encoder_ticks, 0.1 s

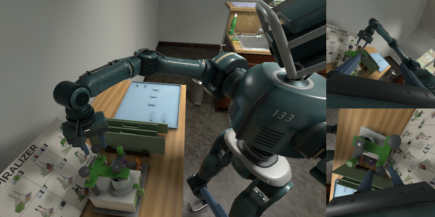R joints 101 27 -92 63 98 -97 125, 582 -190 261, 0 1 -100, 100 2 0, 44. L joints 56 33 -15 88 -58 85 -19, 483 134 423, -7 -99 -10, -91 2 42, 110. Torso joints 460. Base. Camera 537 190 715, -35 -66 -66, -89 46 1
3199,2354,998,2762,3166,947,3472,44,2683,2418,1876,3052,1393,3016,1828,110,460,0,0,2048

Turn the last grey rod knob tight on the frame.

3227,2361,1014,2774,3172,918,3475,44,2683,2418,1876,3053,1393,3015,1829,110,460,0,0,2048
